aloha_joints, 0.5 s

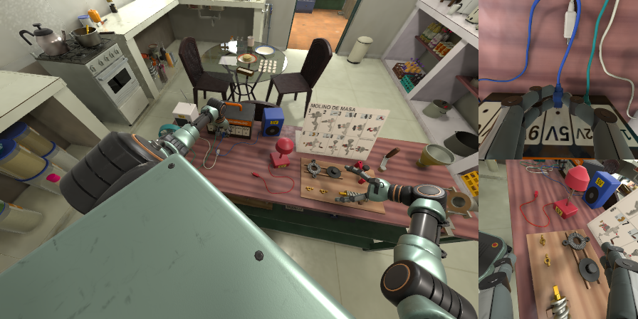R joints 43 2 41 52 -87 -28, 626 -79 146, 0 77 -64, 92 25 30, 126, tips 0 -75 146, 12 74 147, -12 74 147. L joints 18 38 64 33 -75 -74, 516 563 68, 17 11 -98, -52 85 0, 9, tips 0 13 145, 12 -13 146, -12 -13 146. Torso joints 803. Base. Camera 107 50 772, 40 38 -83, 68 -73 0
[0.308, 0.664, 1.119, 0.569, -1.315, -1.289, 0.07, 0.000, 0.013, 0.145, 0.012, -0.013, 0.146, -0.012, -0.013, 0.146, 0.754, 0.037, 0.718, 0.901, -1.526, -0.494, 1.00, 0.000, -0.075, 0.146, 0.012, 0.074, 0.147, -0.012, 0.074, 0.147, 0.803, 0.000, 0.000, 0.000]

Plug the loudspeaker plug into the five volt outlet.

[0.323, 0.663, 1.097, 0.568, -1.296, -1.300, 0.00, 0.000, -0.018, 0.125, 0.012, 0.010, 0.134, -0.012, 0.012, 0.134, 0.756, 0.037, 0.715, 0.901, -1.526, -0.495, 1.00, 0.000, -0.075, 0.146, 0.012, 0.074, 0.147, -0.012, 0.074, 0.147, 0.803, 0.000, 0.000, 0.000]
